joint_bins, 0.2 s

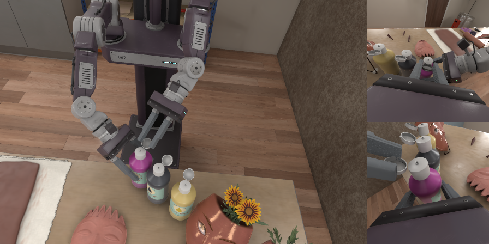R joints -6 68 57 67 46 76, 652 49 85, 34 70 -62, 90 -44 0, 72. L joints -2 33 107 119 26 42, 620 63 193, 72 -42 -55, -50 -86 0, 31. Torso joints 719. Camera 1074 141 836, -65 3 -76, -6 99 9

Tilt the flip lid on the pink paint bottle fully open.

128 128 127 128 128 128 144 128 129 126 124 128 133 126 128
